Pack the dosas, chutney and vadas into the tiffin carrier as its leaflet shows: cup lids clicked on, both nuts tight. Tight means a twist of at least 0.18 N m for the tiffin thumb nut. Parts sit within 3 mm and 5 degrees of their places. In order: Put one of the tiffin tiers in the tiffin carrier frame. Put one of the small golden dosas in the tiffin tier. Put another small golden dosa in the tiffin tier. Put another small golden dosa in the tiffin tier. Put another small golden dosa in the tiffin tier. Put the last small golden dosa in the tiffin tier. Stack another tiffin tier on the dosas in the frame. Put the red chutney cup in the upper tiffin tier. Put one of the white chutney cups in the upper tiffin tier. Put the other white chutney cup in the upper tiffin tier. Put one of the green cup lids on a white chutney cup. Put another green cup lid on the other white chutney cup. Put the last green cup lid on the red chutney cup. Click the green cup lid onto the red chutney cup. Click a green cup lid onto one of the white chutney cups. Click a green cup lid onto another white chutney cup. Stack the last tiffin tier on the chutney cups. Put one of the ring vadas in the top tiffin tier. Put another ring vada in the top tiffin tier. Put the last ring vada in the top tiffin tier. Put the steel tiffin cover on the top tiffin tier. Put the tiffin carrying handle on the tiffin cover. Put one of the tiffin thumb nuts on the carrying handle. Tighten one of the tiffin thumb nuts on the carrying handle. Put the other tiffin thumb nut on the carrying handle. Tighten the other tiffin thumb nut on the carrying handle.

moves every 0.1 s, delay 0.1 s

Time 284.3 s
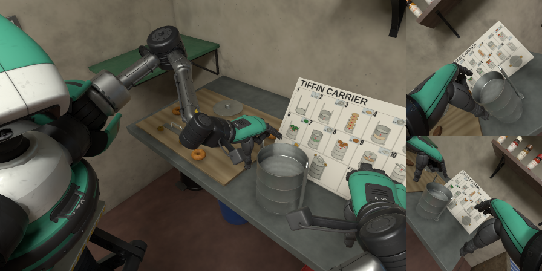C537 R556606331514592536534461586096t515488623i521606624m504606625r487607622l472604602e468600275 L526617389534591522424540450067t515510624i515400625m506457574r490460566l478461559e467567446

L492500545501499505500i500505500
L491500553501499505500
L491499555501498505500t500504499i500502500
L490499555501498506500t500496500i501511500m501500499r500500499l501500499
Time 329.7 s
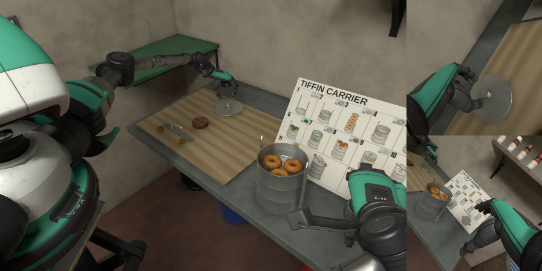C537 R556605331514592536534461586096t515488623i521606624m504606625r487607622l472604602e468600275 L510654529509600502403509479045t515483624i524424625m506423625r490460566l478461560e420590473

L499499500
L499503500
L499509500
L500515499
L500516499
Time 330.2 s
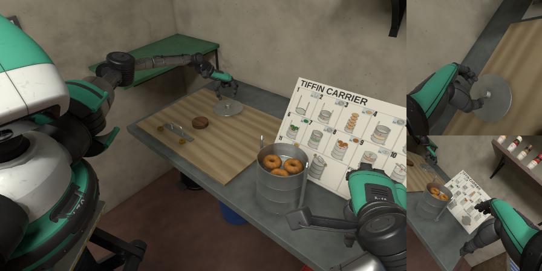C537 R556605331514592536534461586096t515488623i521606624m504606625r487607622l472604602e468600275 L510656529509600502403509479045t515483624i524424625m506423625r490460566l478461560e420590473

L500516499
L499514500
L499513500
L500512500
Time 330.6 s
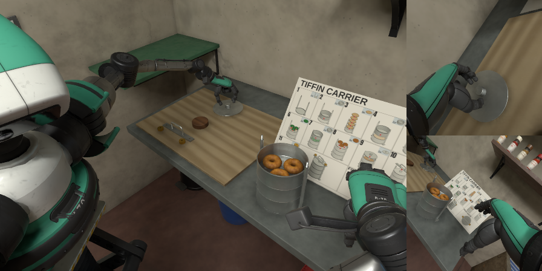C537 R556605331514592536534461586096t515488623i521606624m504606625r487607622l472604602e468600275 L510663529509600502403509479045t515483624i524424625m506423625r490460566l478461560e423591473

L500508500
L500504500
hold
hold
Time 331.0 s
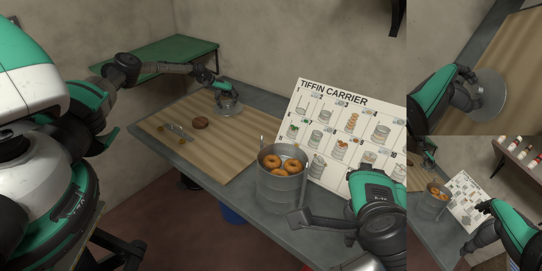C537 R556605331514592536534461586096t515488623i521606624m504606625r487607622l472604602e468600275 L510666529509600502403509479045t515483624i524424625m506423625r490460566l478461560e424591472

L500500500t500495500i500505500m500505500
Lt500495500
Lt500495500i500505500m500505500
Lt500496500i500505500m500505500
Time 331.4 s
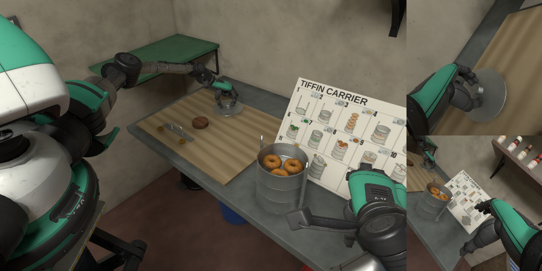C537 R556605331514592536534461586096t515488623i521606624m504606625r487607622l472604602e468600275 L510666529509600502403509479037t515479624i524428625m506428625r490460566l478461560e424591472

Lt500496500i500505500m500505500
Lt500496500i500505500m500505500
Lt500496500i500505500m500505500
Lt500496500i500505500m500505500
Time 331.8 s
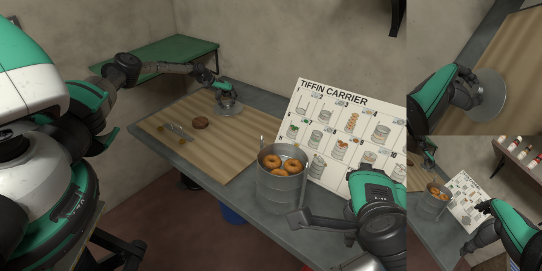C537 R556605331514592536534461586096t515488623i521606624m504606625r487607622l472604602e468600275 L510666529509600502403509479027t515475624i524433626m506434625r490460566l478461560e424591472

Lt500495500i500500499m500505500
Lt500495500i500498500m500505500
Lt500495499i500504499m500502499r500500499
Lt501488496i499509498m500505497r500500497l501500498
hold
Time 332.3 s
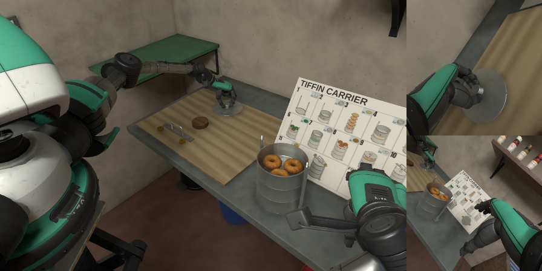C537 R556605331514592536534461586096t515488623i521606624m504606625r487607622l472604602e468600275 L510666529509600502403509479021t515472625i524435625m506437626r490460566l478461560e424591472

Lt501487496m500506497r500500497l501500497
L500495500t501486496i499507498r500500497
L500486500m499506497r500500497l501500497
L500474497r500500497
